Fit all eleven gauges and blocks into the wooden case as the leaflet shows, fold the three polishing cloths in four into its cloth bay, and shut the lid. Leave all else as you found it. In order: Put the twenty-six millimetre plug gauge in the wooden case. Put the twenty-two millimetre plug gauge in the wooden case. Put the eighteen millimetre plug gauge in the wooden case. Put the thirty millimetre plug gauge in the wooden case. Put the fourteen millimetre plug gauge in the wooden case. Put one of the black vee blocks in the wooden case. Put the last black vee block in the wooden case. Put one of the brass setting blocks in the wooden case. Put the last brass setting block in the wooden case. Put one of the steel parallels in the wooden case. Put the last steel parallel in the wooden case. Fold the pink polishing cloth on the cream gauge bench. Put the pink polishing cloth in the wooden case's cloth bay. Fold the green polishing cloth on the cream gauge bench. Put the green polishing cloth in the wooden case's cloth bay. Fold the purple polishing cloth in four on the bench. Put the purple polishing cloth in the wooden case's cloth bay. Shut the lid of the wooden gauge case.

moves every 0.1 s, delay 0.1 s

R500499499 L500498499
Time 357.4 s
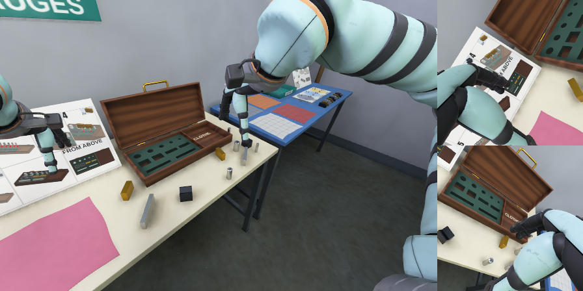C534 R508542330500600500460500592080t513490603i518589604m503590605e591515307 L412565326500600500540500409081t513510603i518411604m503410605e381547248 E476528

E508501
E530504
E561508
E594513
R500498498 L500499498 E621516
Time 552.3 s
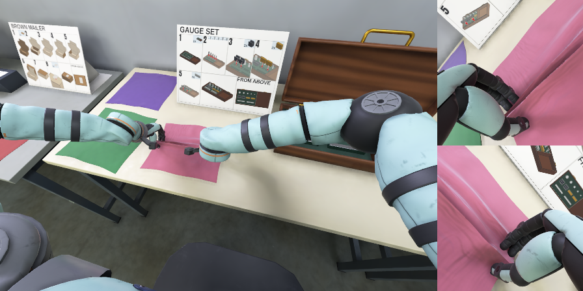C552 R496625338500600500520500598019t513524605i518555606m504555605e555547296 L439625350500600501480501402019t513476604i518445606m504445605e382540293 E514546

Rt500506498i500497499
Rt500504499i500498500 Lt500498500i500503500m500503500
Rt501509497i499494498m500497499 Lt501494499i500504499m500502499
Rt502516493i499490496m500494498 Lt502484495i499510497m500505498
Rt502515494 Lt503476491i499515494m500507497
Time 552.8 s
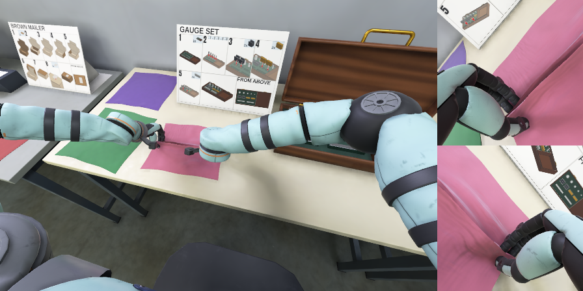C552 R496625338500600500520500598004t513533602i518549604m504552604e555547296 L439625349500600500480500402015t513475604i518448605m504448605e382540293 E514546

Rt502517493i500489496m500494499 Lt502478490i499514494m500507497
Rt503522489i500485494m500493498 Lt503478489i499515493m500507497
Rt503523488i500484493m500492497 Lt503477488i499516493m500507497
Rt503524486i498483492m501491496
Rt502525486 Lt504477487i501518492m501507497
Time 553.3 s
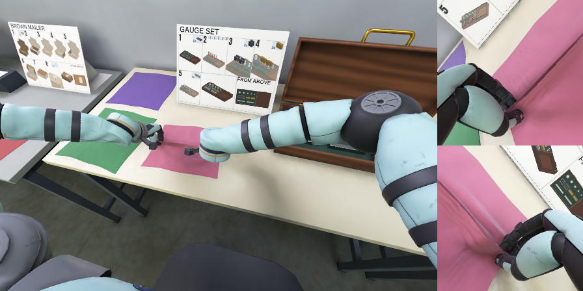C552 R496625338500600500520500598001t515535602i521547604m503550604e555547295 L439625349500600500480500402000t513465602i515452604m503453603e382540293 E514546

Ri493487494m501490496 Lt502476487m501508497
Rt503525486 Lt502475487i494516493m501508497
Ri493486493 Li497518492
Rt503526486i493487494 Li498519491m500507497
Rm500489496 Lt504475486i499520490m500507497
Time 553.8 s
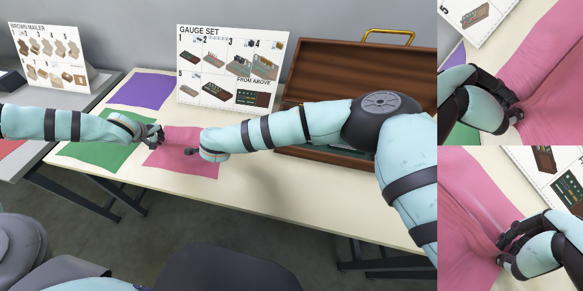C552 R496625338500600500520500598000t513535602i524544603m504550604e555547295 L439625349500600501480501402000t513464602i517453604m504455603e382540293 E514546

Lt504474486
Ri493487494
Rt504526485 Lm501507497
Ri494485492
Ri500482491m500488495 Li497520490
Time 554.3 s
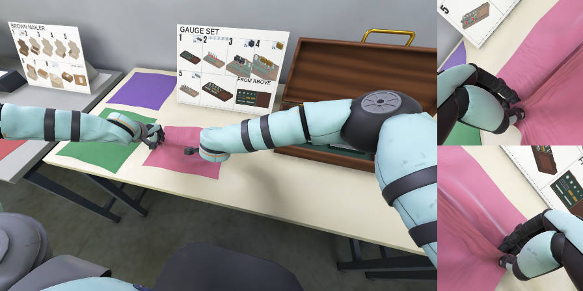C552 R496625338500600500520500598000t508536602i516546604m504550605e555547296 L439625349500600501480501402000t515465603i519453605m503456603e382540293 E514546

Rt509526486i501482491
hold
Lt503473485
R502499499 L500499499m500508496
R502496499 L500495499
R501490499 L500490499i498521490
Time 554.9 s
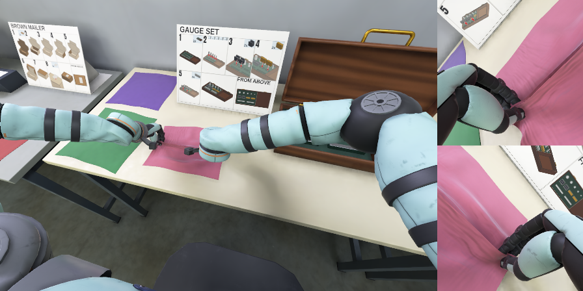C552 R496625338500600500520500598000t507536602i517544604m503550605e555547295 L439625349500600500480500402000t514464603i519453605m504456604e382540293 E514546

R501484499 L500483499
R501478498m501487494 L500477499
R502475498 L500474499t503472484
R502473499 L500473499i499522489m500508496e499485494
R501473499 L500472500
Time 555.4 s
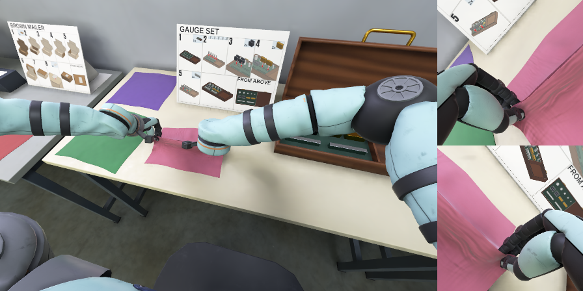C552 R496616338500600500520500598000t507536602i517544604m503550605e557540295 L440616349500600500480500402000t514465603i517453605m504457604e381535289 E514546

R501473499 L500472500
R502473499 L500472499
R502473498 L500472499
R501472498e503488498 L500472499499499500500
R501473499 L501472499
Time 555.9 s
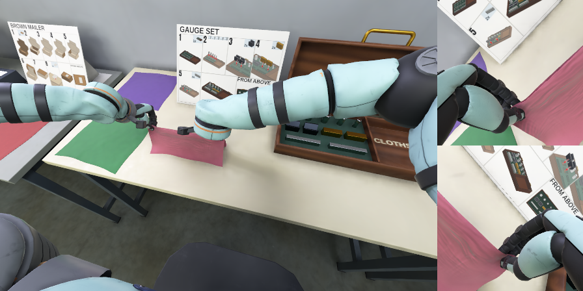C552 R496603338500600500520500598000t507536602i517544604m503550605e558531294 L439602349500600500480500402000t514465603i518454605m504457604e380529285 E514546

R503474500 L502473500500500500500
R505476500 L504476502
R508480501 L508480503
R513484504 L513485505
R517489506 L517490507500501500500
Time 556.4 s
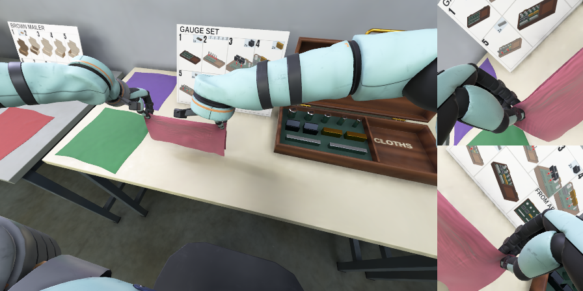C552 R497590338500600500520500598000t507536602i517544604m503550605e561524292 L441590350500600500480500402000t514465603i518454605m504457604e380526283 E514546

R520493507500501500500 L521493509
R523496508 L523495510
R524497508 L523497511500501500500
R524497508500501499500 L524497510
R524498508 L524497510501501500500
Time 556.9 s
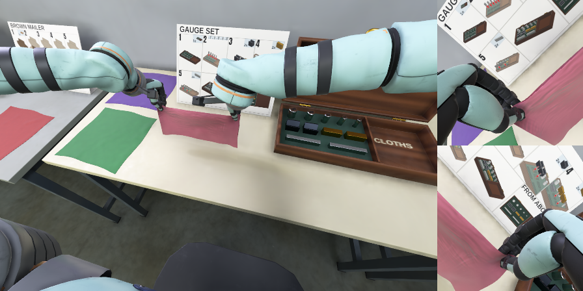C552 R508587343500600500521500598000t507536602i517544604m503550605e569522291 L452588355500600499479499402000t514465603i518454605m504457604e386526293 E514546

R524498508500501500500 L523497510
R524498509 L523497510501501500500e519498518
R525497509500501500500 L524497511e520499518
R523497508 L522497510
R519498506 L518497508500501500500
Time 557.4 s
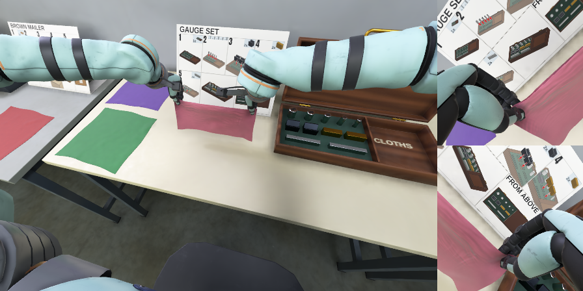C552 R520587348500600500523500597000t507536602i517544604m503550605e578523289 L464587362500600499477499403000t514465603i518454605m504457604e395526303 E514546

R514498504500501500500 L514497506
R510498502 L510497503
R507499501 L505497502
L502498500
hold
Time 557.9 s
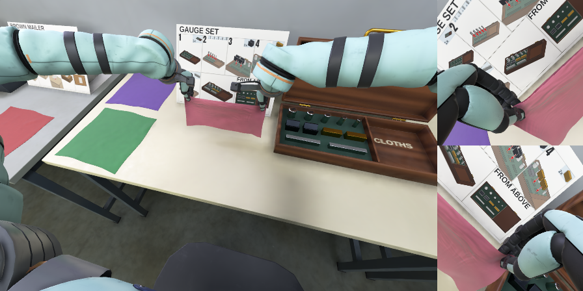C552 R527587351500600500524500597000t507536602i517544604m503550605e582523287 L471587365500600499476499403000t514465603i518454605m504457604e401527308 E514546

hold
hold
hold
R501498498
hold
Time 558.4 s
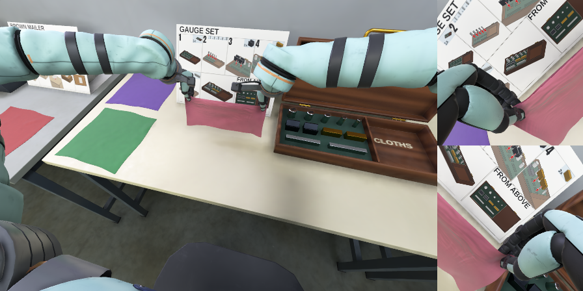C552 R527587351500600500524500597000t507536602i517544604m503550605e582523287 L471587365500600499476499403000t514465603i518454605m504457604e401527308 E514546

hold
hold
hold
hold
hold
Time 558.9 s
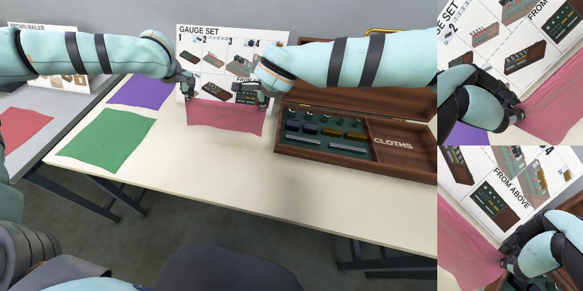C552 R527587351500600500524500597000t507536602i517544604m503550605e582523287 L471587365500600499476499403000t514465603i518454605m504457604e401527308 E514546

hold
hold
hold
R501500502 L500499502
R502501506 L501501506501500500500
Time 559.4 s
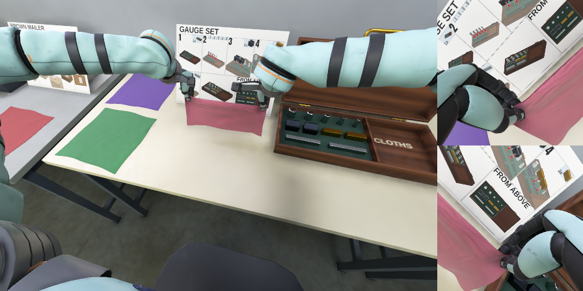C552 R527587351500600500524500597000t507536602i517544604m503550605e582523287 L471587365500600499476499403000t514465603i518454605m504457604e401527308 E514546

R503503509 L502502510
R504504511 L503503512
R505505512501500500500 L503505513
R504506512 L503505513501500501500
R503507510 L502506511
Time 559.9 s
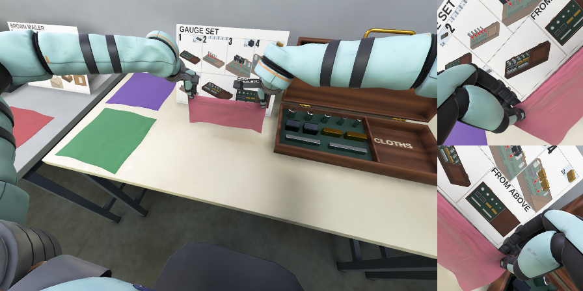C552 R529590358500600500524500597000t507536602i517544604m503550605e580526289 L473590372500600500476500403000t514465603i518454605m504457604e404529310 E514546

R503508507 L501508507
R502511502 L500511502
R500513497 L499513498501500500500
R499513492501500500500e502513502 L498513494
R499512489502500500500e504512501 L497512490502500499500
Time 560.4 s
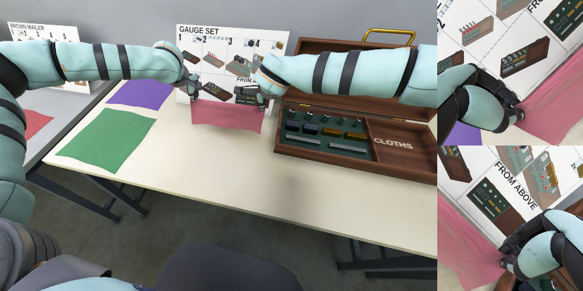C552 R529596360500600500524500597000t507536602i517544604m503550605e579530290 L473596374500600501476500403000t514465603i518454605m504457604e406533312 E514546

R498511487502500500500e503506500 L496510487
R497510486502500499500e501504500 L496509486502500500500
R497510486503500499500 L496510486503500500500
R498510485 L496509487503500499500
R498510485502500500500 L496510486502500499500
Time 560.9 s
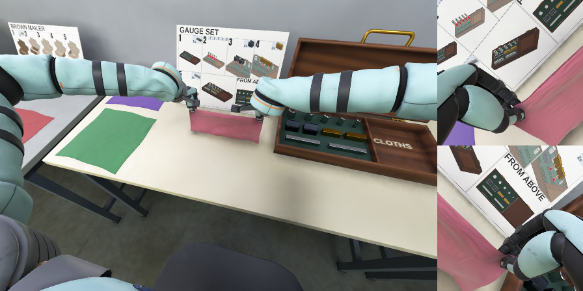C552 R528603354501600505524495597000t507536602i517544604m503550605e581534290 L472603368501600505476505403000t514465603i518454605m504457604e403536311 E514546

R497510485502500499500 L496509486502500500500
R497510485502500499500 L496509486503500500500
R497510486502500500500 L496509486
R498510485503500500500 L496510486502500500500
R498510485503500499500e495500502 L496510486503500500500
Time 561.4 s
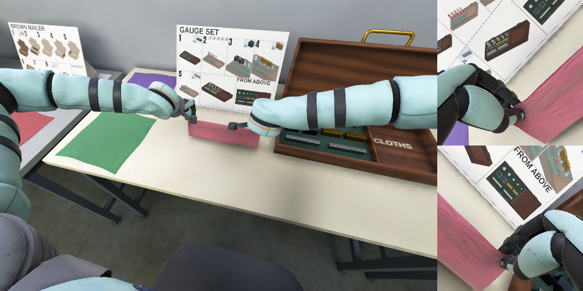C552 R526609347502600509524491597000t507536602i517544604m503550605e581536290 L470609361502600509476509403000t514465603i518454605m504457604e399539309 E514546

R497509485502500499500e492494502 L496509486503500499500
R497509485502500499500i499483491e491493502 L496509486502500499500
R497509485503500499500e487494503 L496509486503500500500
R497510485503500499500e486494503 L496510485503500500500
R498509485503500499500e485494503 L496509485503500499500
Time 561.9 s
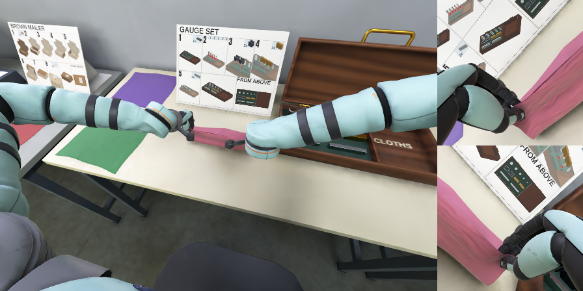C552 R524615340503599514524486596000t508536602i518544604m503550605e577533291 L468615354503599514476514404000t514465603i518454605m504457604e396543307 E514546

R498509485503500499500e487498503 L496508486503500499500
R497510484502500500500e487500503 L496509486503500499500
R497509485503500500500e483499503 L496509486503500500500
R497509485503500499500e478496503 L496509485503500500500
R498508485502500499500e476492502 L496508485e497507497
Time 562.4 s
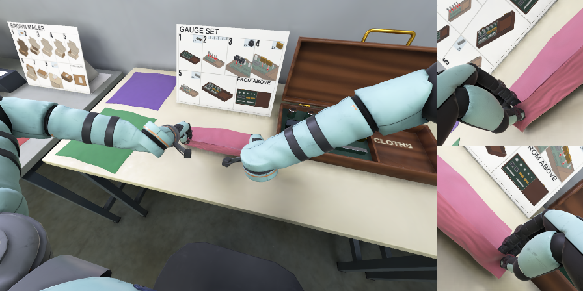C552 R522620333504598519523480595000t508536602i518544604m503550606e569531293 L466620347504598519476520405000t514465603i518454605m504457604e393548305 E514546

R498507485e479493501 L496507486501500500500e498504498
R498505487e485497501 L497505488501500500500
R499504488e488498500 L497504489
R500502491e491499500 L497502491
R500500494
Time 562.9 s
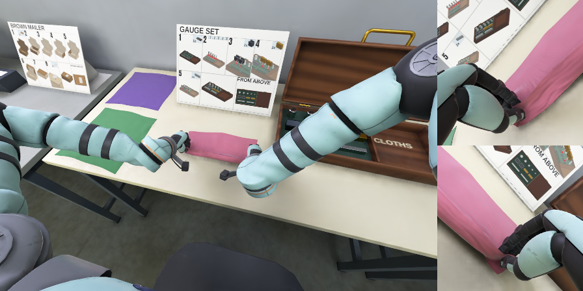C552 R521624327505598521523479595000t508536602i518544604m503550606e559528293 L465624341505598521476521405000t514465603i518454605m504457604e392552303 E514546

L499501497
Rt509527485
hold
hold
R501498496499500500500 L499498497499500500500
R500498495498500500500 L499498495498500501500
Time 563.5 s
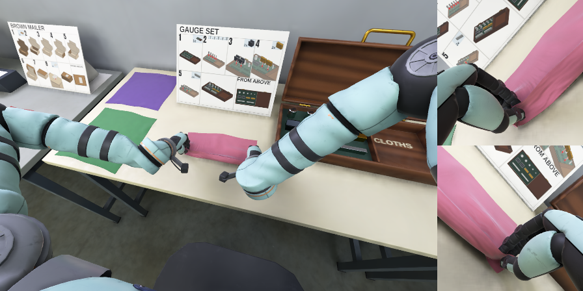C552 R521624326505598520523479595000t508536602i518544604m503550606e558527293 L465624340505598521476521405000t514465603i518454605m504457604e391551303 E514546

R500497493497501501500 L498497494497500501500
R500497492496501501500 L498497493496500501500
R499497492496500501500 L498496493496500501500
R499497492496500501500 L498496492496500501500
R500498491496500501500 L498498492496500502500
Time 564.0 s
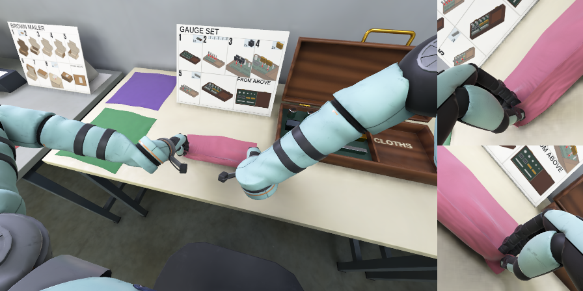C552 R520623323503599515524485596000t508536602i518544604m503550606e560526293 L464623337504599515476515404000t514465603i518454605m504457604e391549302 E514546

R499499491497500501500 L498499492496499502500
R499499492497500500500 L498500492497499501500
R499500492497500500500 L498500493498500500500
R499500493 L498500494498500501500
R500500494499500501500 L498500494498500501500
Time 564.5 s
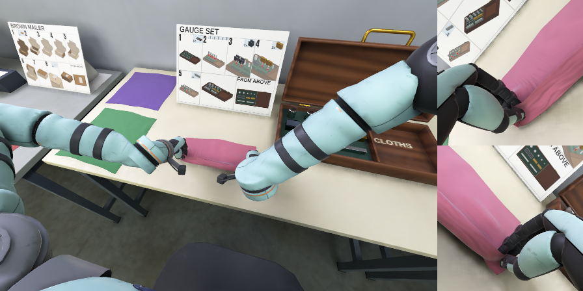C552 R519624319503600508524491597000t508536602i518544604m503550606e561526293 L463624333502600509476509403000t514465603i518454605m504457604e390548302 E514546

hold
R501499497499500500500
R501499498
hold
Rt509526486 Lt503472484
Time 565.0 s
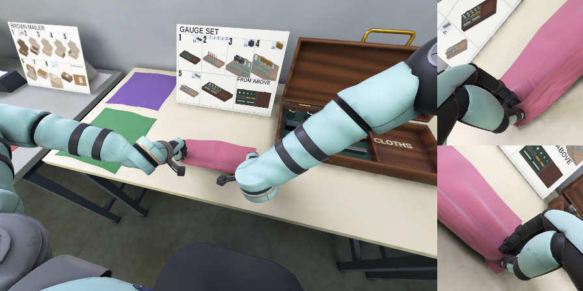C552 R519624318502600507524493597000t508536602i518544604m503550606e561526293 L463624332502600507476507403000t514465603i518454605m504457604e390548302 E514546

R501498497t507516493i499492496m500494497 L499498498t501482491i499512494m500501498
Rt505494500i500508500m500506499 L499498497t499504500i500495499m499488501
R501498496t505479502i500520501m500513499 L499498497t499520501i500482500m499482501
R500498495t505475502i500521501m500515500 L499498496t498524501i501481500m500483501
R499498495i500517501m500512501 L499497495t499521501i500484500m500486501
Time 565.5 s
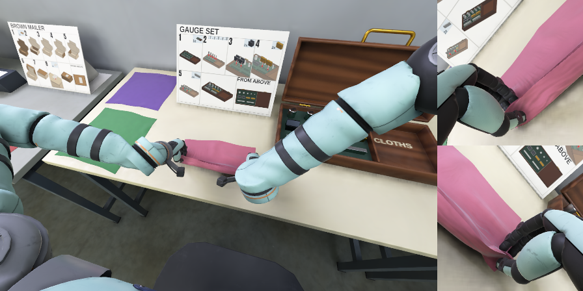C552 R519624317502600507524493597017t512526603i518556605m503558605e561526293 L463624331501600507476507403016t513473604i517444605m503445605e390548302 E514546

R499498495t501491500i500506500m500506500 L499497495t500510500i500493500
R500498496t500498500m500502500 L500497496t500503500i500499500
R500497496 L500498496
R500497496 L500498495t500499500
R499498495 L500497495
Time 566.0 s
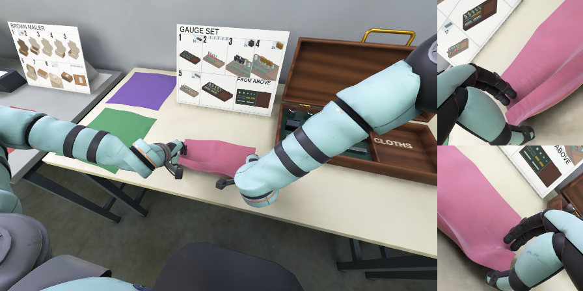C552 R519623315502600507524493597041t513513604i518566605m503566605e560525293 L462623329501600507476507403041t513488604i518434605m504434605e389548301 E514546

R499498495 L500497496
R500497495 L500497496
R500497496 L500497496
R500498496 L500497496
R500498495 L500497495
